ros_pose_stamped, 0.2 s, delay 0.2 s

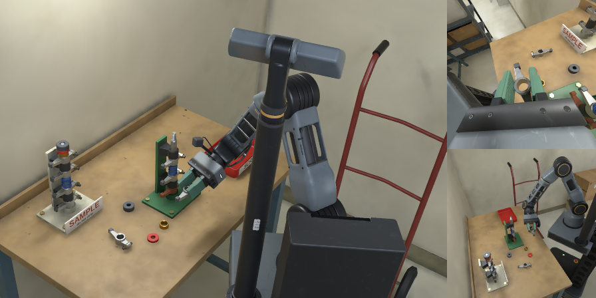R 243 328 164, -61 67 -42, 74 67 -1, 29. Base. Camera -984 293 1202, 81 -4 -59, 2 -100 8
pose: {position: {x: 0.2429, y: 0.3283, z: 0.1638}, orientation: {x: -0.343, y: -0.770, z: -0.214, w: 0.494}}
gripper: {position: 0.0287}
base: {forward: 0.0000, left: 0.0000, turn_left: 0.000}

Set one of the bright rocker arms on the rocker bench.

pose: {position: {x: 0.1933, y: 0.3064, z: 0.0802}, orientation: {x: -0.340, y: -0.771, z: -0.212, w: 0.494}}
gripper: {position: 0.0000}
base: {forward: 0.0001, left: 0.0000, turn_left: 0.000}
